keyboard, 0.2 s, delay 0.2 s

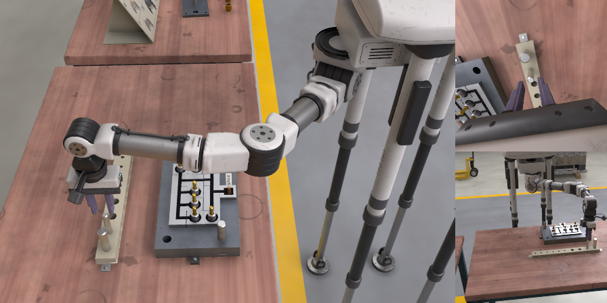R -299 931 768, 0 100 0, -100 0 -2, 28. Base. Camera 1895, -1 70 72, 100 1 0

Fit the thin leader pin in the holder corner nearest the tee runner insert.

> f19
